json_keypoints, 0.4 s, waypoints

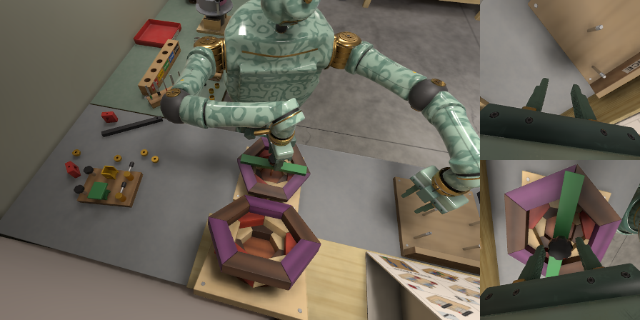R 485 -37 156, -1 0 -100, -99 -16 1, 54. L 643 353 146, 0 0 -100, 93 37 0, 41. Base. Camera 852 -160 790, -50 2 -87, 4 100 -1
{"right": {"points": [485.6, -37.4, 276.1, 521.2, -31.2, 155.8, 447.9, -43.1, 156.4]}, "left": {"points": [643.0, 353.7, 265.6, 671.7, 364.4, 145.6, 614.9, 342.0, 145.6]}, "base": [0.0, 0.0, 0.000]}

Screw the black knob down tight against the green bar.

{"right": {"points": [484.7, -37.2, 275.9, 499.8, -3.4, 155.9, 468.0, -70.5, 155.9]}, "left": {"points": [643.0, 353.9, 265.5, 671.6, 364.7, 145.5, 614.8, 342.2, 145.5]}, "base": [-0.1, 0.1, 0.000]}
